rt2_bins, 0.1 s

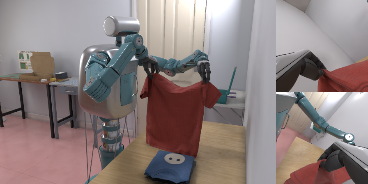R 358 -178 365, 4 9 -99, 42 90 10, 0, tips 9 48 121, 19 54 125, 2 58 126. L 630 -176 364, 23 -55 -80, -31 74 -59, 0, tips 8 -47 121, 19 -52 124, 4 -59 126. Base. Camera 799 -1299 580, -40 88 -24, 91 42 0

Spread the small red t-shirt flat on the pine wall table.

0 128 134 125 128 128 128 255 128 128 128 128 128 128 128 128 128 128 134 125 130 129 128 255 128 128 128 128 128 128 128 128 128 128 128 128
